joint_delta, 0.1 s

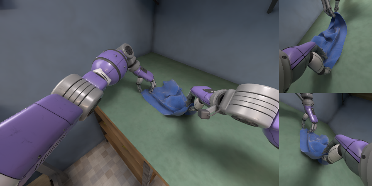R joints 87 62 -59 135 35 -75 61, 503 -169 75, 20 3 -98, 97 14 21, 0, tips 15 42 123, 21 55 125, 4 52 124, -12 49 122. L joints 105 1 -35 28 69 -84 -74, 657 15 15, 0 0 -100, -2 100 0, 33, tips 15 -23 124, 21 -71 125, 4 -71 125, -12 -71 122. Torso joints 323. Base. Head 5 42. Camera 197 7 410, 74 7 -67, 9 -100 0

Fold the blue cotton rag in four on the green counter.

R500499500499500500500500t501513495i499491497m500498499r500500500 L497502500502499500499483t501485497i500508499m500504499r500505500
